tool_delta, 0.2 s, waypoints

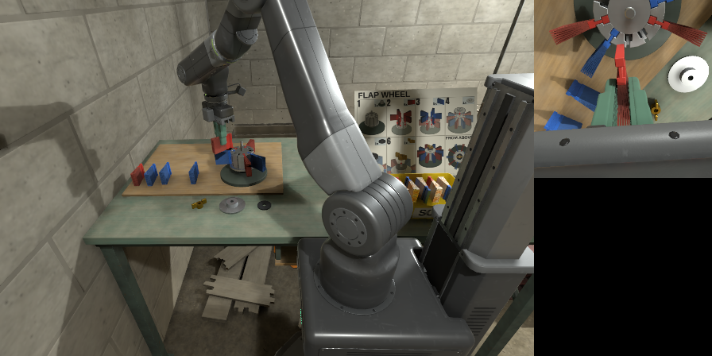R -160 396 852, 0 100 0, 65 0 -76, 11. Base. Camera 558, -2 54 84, 100 3 0

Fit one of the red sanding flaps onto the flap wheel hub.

R507507500500500510489 B500500500
